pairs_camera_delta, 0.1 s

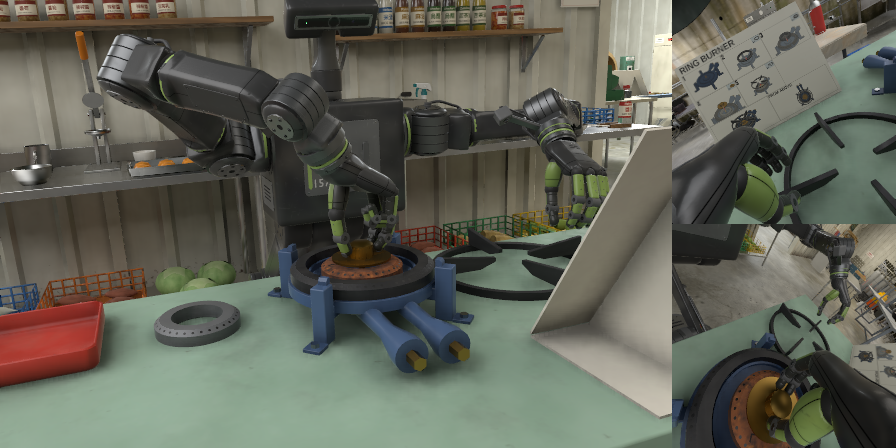R 36 27 812, 4 97 25, 82 -17 54, 34, tips 15 22 124, 24 71 125, 6 70 126, -10 40 66, -21 39 59. L 380 -9 957, -11 99 4, -30 -7 95, 32, tips 15 -23 124, 21 -71 125, 4 -70 125, -12 -71 121, -27 -73 110. Base. Camera 325, -5 -97 -25

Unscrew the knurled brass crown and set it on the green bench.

R: position x=+0 y=+1 z=+0 rotation rx=+0.7 ry=+28.2 rz=+6.7 grip=-4 thumb thumb_x=+0 thumb_y=-1 thumb_z=+0 index index_x=+0 index_y=-4 index_z=+1 middle middle_x=+0 middle_y=-5 middle_z=+0 ring ring_x=+0 ring_y=+0 ring_z=+0 little little_x=+1 little_y=+0 little_z=-1 | L: position x=+0 y=+0 z=+0 thumb thumb_x=+0 thumb_y=+0 thumb_z=+0 index index_x=+0 index_y=-1 index_z=+0 middle middle_x=-1 middle_y=-1 middle_z=+0 ring ring_x=+0 ring_y=-1 ring_z=+0 little little_x=+0 little_y=+0 little_z=+0 | base forward=+0 left=+0 turn_left=+0.0
